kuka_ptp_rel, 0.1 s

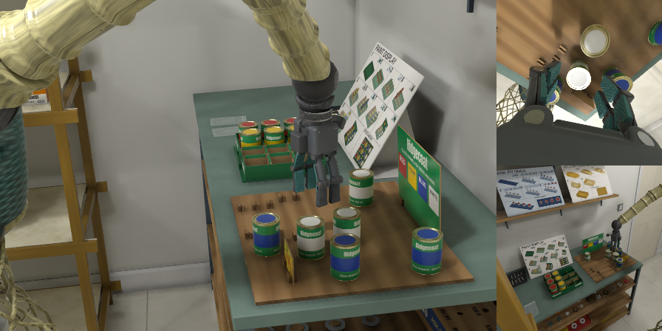R joints 147 52 7 115 -69 -50 41, 615 -461 999, 0 1 -100, -16 -99 -1, 71. Torso joints 734. Base. Camera -255 -1405 1574, 55 74 -37, 79 -61 -5

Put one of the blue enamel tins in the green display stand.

PTP_REL {A1 2.45, A2 1.66, A3 -2.71, A4 -0.23, A5 -0.53, A6 -0.60, A7 -1.11}
